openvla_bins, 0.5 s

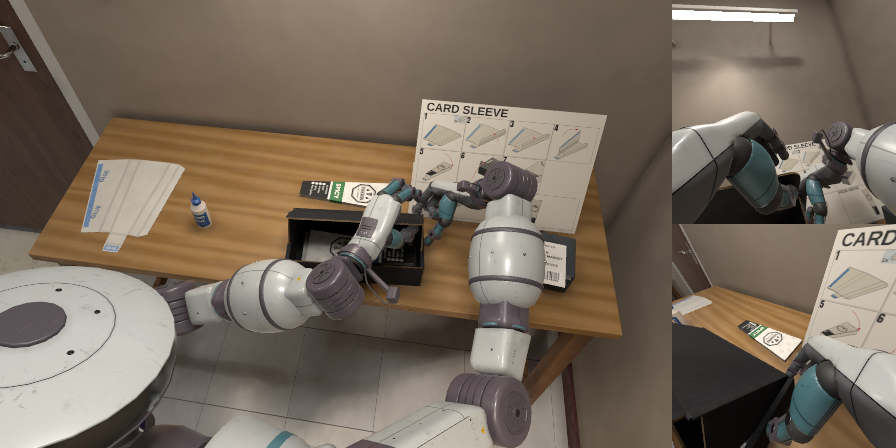R 210 4 1240, -46 74 49, -23 -64 74, 46, tips 22 12 153, 21 104 155, 9 54 93. L 156 -22 1049, 62 -12 77, -3 98 17, 44, tips 21 -26 153, 30 -90 155, 6 -90 155. Base. Camera 1082, -3 -59 -81

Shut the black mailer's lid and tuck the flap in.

128 118 119 128 126 125 101 128 127 128 128 128 128 128 128 128 128 128 128 128 128 128 94 128 128 128 128 128 128 128 128 128 128 128 128
